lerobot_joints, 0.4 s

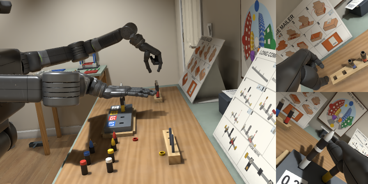R joints 92 12 -99 106 20 -90 100, 536 46 43, 45 0 -89, 89 1 45, 30, tips 56 104 75, 26 143 97, 5 154 102, -17 145 98, -40 123 85. L joints 97 50 -75 74 72 -72 23, 642 355 139, 0 0 -100, -100 0 0, 13, tips 15 -27 125, 15 -67 125, 6 -43 74, -10 -40 66, -21 -39 60. Torso joints 229. Base. Camera 581 -996 371, -2 97 -24, 100 0 -10
{"right_j1.pos": 91.8, "right_j2.pos": 11.6, "right_j3.pos": -99.5, "right_j4.pos": 105.9, "right_j5.pos": 20.3, "right_j6.pos": -90.4, "right_j7.pos": 99.9, "right_grip.pos": 31, "right_thumb_x.pos": 55.8, "right_thumb_y.pos": 103.8, "right_thumb_z.pos": 74.6, "right_index_x.pos": 26.3, "right_index_y.pos": 143.2, "right_index_z.pos": 97.1, "right_middle_x.pos": 4.5, "right_middle_y.pos": 153.7, "right_middle_z.pos": 102.0, "right_ring_x.pos": -17.5, "right_ring_y.pos": 144.9, "right_ring_z.pos": 97.5, "right_little_x.pos": -39.9, "right_little_y.pos": 122.9, "right_little_z.pos": 85.3, "left_j1.pos": 96.8, "left_j2.pos": 50.5, "left_j3.pos": -74.6, "left_j4.pos": 73.6, "left_j5.pos": 72.0, "left_j6.pos": -71.6, "left_j7.pos": 22.8, "left_grip.pos": 14, "left_thumb_x.pos": 15.2, "left_thumb_y.pos": -26.8, "left_thumb_z.pos": 124.8, "left_index_x.pos": 15.2, "left_index_y.pos": -67.0, "left_index_z.pos": 125.4, "left_middle_x.pos": 6.2, "left_middle_y.pos": -43.2, "left_middle_z.pos": 73.7, "left_ring_x.pos": -9.8, "left_ring_y.pos": -40.1, "left_ring_z.pos": 66.0, "left_little_x.pos": -21.5, "left_little_y.pos": -38.6, "left_little_z.pos": 59.8, "t1.pos": 229.4, "forward.pos": 0.0, "left.pos": 0.0, "turn_left.pos": 0.0}

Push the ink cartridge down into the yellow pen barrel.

{"right_j1.pos": 91.6, "right_j2.pos": 11.7, "right_j3.pos": -99.9, "right_j4.pos": 106.2, "right_j5.pos": 18.7, "right_j6.pos": -90.8, "right_j7.pos": 100.6, "right_grip.pos": 31, "right_thumb_x.pos": 55.2, "right_thumb_y.pos": 104.2, "right_thumb_z.pos": 74.7, "right_index_x.pos": 26.4, "right_index_y.pos": 143.0, "right_index_z.pos": 97.0, "right_middle_x.pos": 4.6, "right_middle_y.pos": 153.0, "right_middle_z.pos": 102.6, "right_ring_x.pos": -17.4, "right_ring_y.pos": 144.8, "right_ring_z.pos": 97.4, "right_little_x.pos": -40.1, "right_little_y.pos": 122.2, "right_little_z.pos": 86.0, "left_j1.pos": 97.0, "left_j2.pos": 50.6, "left_j3.pos": -74.6, "left_j4.pos": 73.9, "left_j5.pos": 72.0, "left_j6.pos": -71.8, "left_j7.pos": 22.9, "left_grip.pos": 13, "left_thumb_x.pos": 15.3, "left_thumb_y.pos": -26.9, "left_thumb_z.pos": 124.8, "left_index_x.pos": 15.1, "left_index_y.pos": -66.7, "left_index_z.pos": 125.3, "left_middle_x.pos": 6.6, "left_middle_y.pos": -43.6, "left_middle_z.pos": 73.2, "left_ring_x.pos": -9.9, "left_ring_y.pos": -40.1, "left_ring_z.pos": 65.8, "left_little_x.pos": -21.2, "left_little_y.pos": -38.8, "left_little_z.pos": 59.1, "t1.pos": 229.2, "forward.pos": 0.0, "left.pos": 0.1, "turn_left.pos": 0.0}
